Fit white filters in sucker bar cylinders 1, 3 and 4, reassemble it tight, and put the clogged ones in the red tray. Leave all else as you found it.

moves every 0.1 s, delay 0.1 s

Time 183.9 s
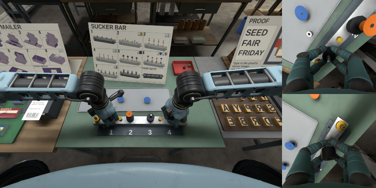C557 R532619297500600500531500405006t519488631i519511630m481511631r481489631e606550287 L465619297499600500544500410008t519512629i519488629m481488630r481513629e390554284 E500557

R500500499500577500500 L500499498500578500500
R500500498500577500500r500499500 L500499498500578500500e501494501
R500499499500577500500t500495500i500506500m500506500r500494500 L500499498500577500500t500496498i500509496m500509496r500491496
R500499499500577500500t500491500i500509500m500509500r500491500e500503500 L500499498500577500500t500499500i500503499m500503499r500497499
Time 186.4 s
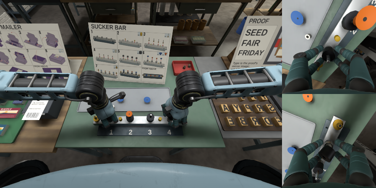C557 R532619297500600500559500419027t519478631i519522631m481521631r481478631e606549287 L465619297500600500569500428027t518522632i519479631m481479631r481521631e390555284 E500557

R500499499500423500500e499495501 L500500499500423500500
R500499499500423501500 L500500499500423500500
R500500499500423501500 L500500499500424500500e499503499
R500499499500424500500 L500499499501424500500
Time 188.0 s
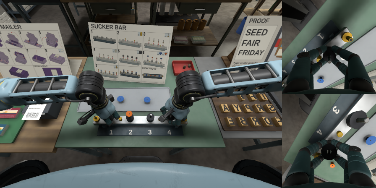C557 R531619297500600500443500582009t519487631i519513631m481512631r481488631e605544288 L465619297500600500433500574007t519512630i519489629m481488630r481514630e390561282 E500557

R501500499500574500500e502502499 L501499498500575500500i500512495m500512495r500488495
R500500499500577500500 L500499498500577500500
R500500499501577500500 L500499499500577500500
R500499499501577500500 L501499499500577500500
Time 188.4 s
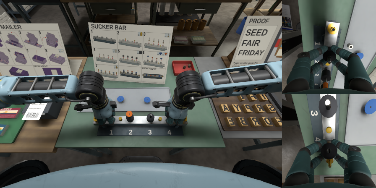C557 R532619297500600500524500597010t519487631i519513631m481513631r481487631e605545288 L465619297500600500511500599006t519511630i519489629m481489630r481513630e390559283 E500557

R501500498501577500500e501503500 L501499499500577500500e501492503
R501500499500577500500 L501499499500577500500
R501500499500577500500 L501499498500577500500
R501500499500577500500 L501499498500577500500
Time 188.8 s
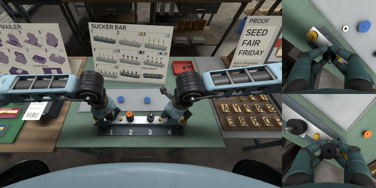C557 R532619297500600500585500552010t519487631i519513631m481513631r481487631e606546288 L465619297500600499578500563006t519511630i519489629m481489630r481513630e390557283 E500557

R500500499500577500500e501502500 L501499498500577500500
R500499498501577500500 L501499498500577500500
R500499498501577500500 L501499498500577500500
R500499498500577500500 L501499498500578500500e501493502
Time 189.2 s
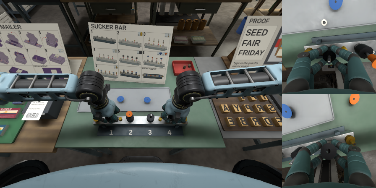C557 R532619297500600500589500455010t519487631i519513631m481513631r481487631e606548287 L464619297500600500595500468006t519511630i519489629m481489630r481513630e390556284 E500557

R500500499500577500500 L501499498500578500500
R501500499500577500500 L501499498499577500500
R500500499500577500500e501503500 L501499497499577500500
R500500498500577500500 L501499497499577500500
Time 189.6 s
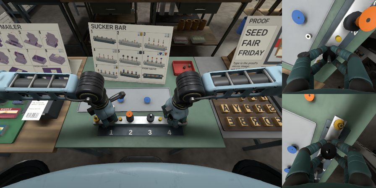C557 R532619297500600500531500405010t519487631i519513631m481513631r481487631e606550287 L464620297500600500544500410006t519511630i519489629m481489630r481512630e390554284 E500557

R500500498500577500500 L501499497500577500500
R500500498500577500500 L500499498500577500500
R501500499500577500500t500491500i500508500m500509500r500492500e500504500 L500499498500577500500t499494498i500510496m500510496r500491496e502492501
R501500499500577500500 L500499498500577500500t499501500i500502499m500502499r500498499
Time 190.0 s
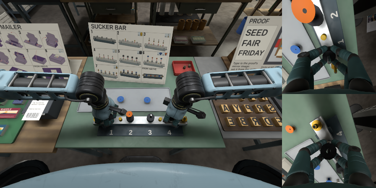C557 R532619297500600500436500423010t519487631i519513631m481513631r481487631e606552286 L465620297500600500447500415006t519511630i519489630m481489630r481512630e390552284 E500557

R500499499500564500500r500493500 L500499498500564500500t499508501i500493501m500493501r500506501
R500499498500540500500 L500499498500540501500t499510501i500490501m500490501r500509501
Rm500501500 L500499498500518501500t500510501i500489501m500490501r500509501
Lm500492501r500507501
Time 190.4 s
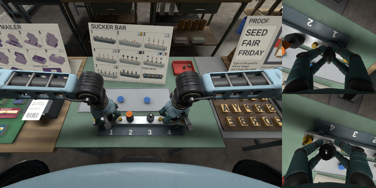C557 R532619297500600500402500479027t519478631i519521631m481522631r481479631e606553287 L465620297500600501406500466020t518519631i519483630m481482631r481518630e391551285 E500557

Lt500502500i500497500m500497500r500502500
R500500500 Lm500499500
R500500500500496500500 L500500499500496500500t500499500i500501500m500501500
R500500499500475500500 L500500499500475500500
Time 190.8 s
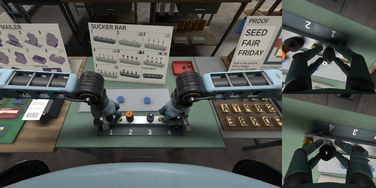C557 R532619297500600500402500481027t519478631i519521631m481522631r481479631e606553287 L464620297500600500405500468029t518522631i519478631m481477631r481522631e390551285 E500557

R500500499500451500500e500495501 L500499499500451500500
R500499499500433500500 L500499499500433500500
R500499499500426500500 L500499499500426499500
R499499499500424500500 L500500499500424499500
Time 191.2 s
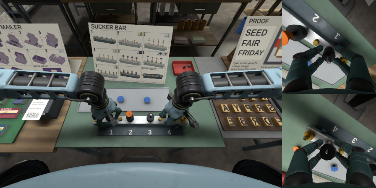C557 R532620298500600500420500441027t519478631i519521631m481522631r481479631e606552287 L465619297499600500428500431027t519522631i519478631m481478631r481522631e391552285 E500557

R499500499500423500500e498494502 L500500499501423500500e500503500
R500500499500423500500 L500500499501423500500
R500500499500423500500 L500500499501423500500
R500499499500423500500 L500499499500423500500
